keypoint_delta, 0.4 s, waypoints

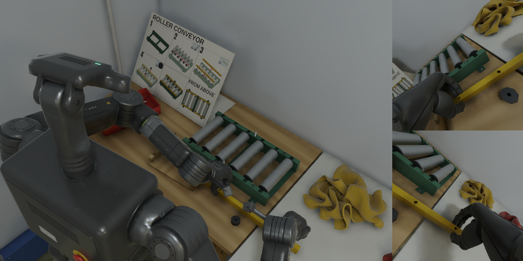R 266 995 512, 0 100 0, 67 0 74, 18, tips 15 30 124, 23 62 126, 6 62 126, -10 40 66, -21 39 59. L 87 995 673, 0 100 0, -67 0 -74, 18, tips 15 -30 125, 23 -64 126, 6 -63 125, -10 -41 66, -21 -39 60. Base. Camera 1026, 1 73 68, 100 -1 0

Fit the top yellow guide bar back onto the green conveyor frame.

R500501500512500513488500487t501506499i500493499m500494500r500500499l500500500 L500501499512499515488499488t501493499i500507500m500504499r500501500l500500500 B500500500
